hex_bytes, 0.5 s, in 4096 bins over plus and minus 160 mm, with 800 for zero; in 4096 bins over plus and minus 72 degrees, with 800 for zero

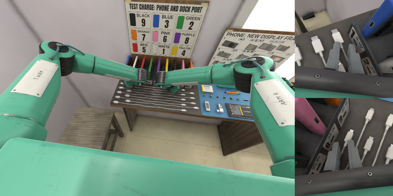R 217 611 525, 65 71 28, 40 0 -92, 15. L -148 612 581, -53 71 45, 65 0 76, 15. Base. Camera 632, 0 81 59, 100 0 0

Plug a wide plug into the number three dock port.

7A88787F2800800800DCA7B077B7EF800800800DD1800800800
